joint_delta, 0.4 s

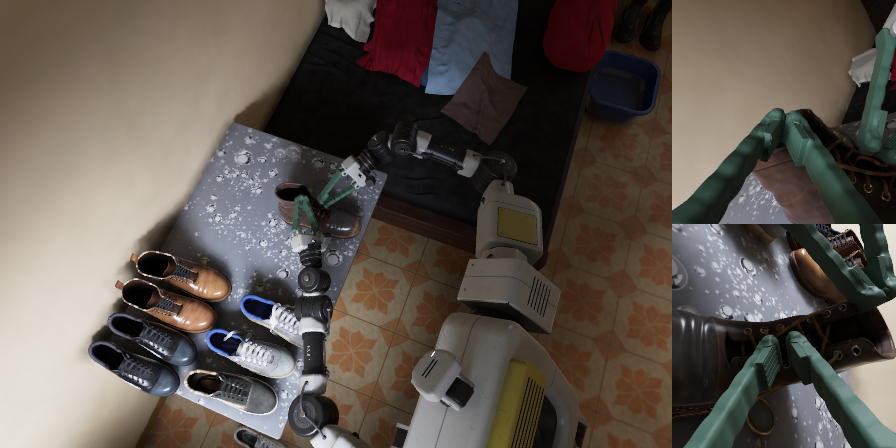R joints 80 73 -33 87 -48 38 -12, 684 -440 118, 50 79 -36, 54 5 84, 6. L joints 109 -17 -83 57 9 -12 -160, 729 -390 193, 53 -85 5, -58 -40 -70, 0. Torso joints 209. Camera 352 135 1540, 17 -34 -93, -93 -38 -4

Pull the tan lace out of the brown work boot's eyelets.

R511482499512498474512502 L497502498497497500500501
